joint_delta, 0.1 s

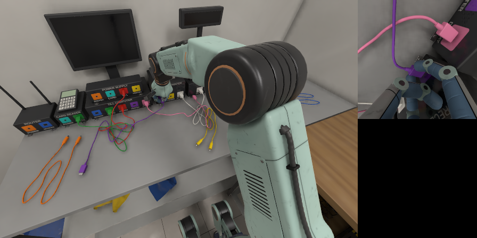R joints -8 20 79 -7 46 11, 638 66 43, 37 -1 -93, 93 1 36, 23, tips 0 28 101, 14 -6 144, -13 -6 143. Torso joints 48. Base. Head -21 47. Camera 87 182 491, 64 -24 -73, -35 -94 0

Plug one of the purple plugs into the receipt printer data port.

R503517471505518492485t500501503i475503489m523505490 B500500500
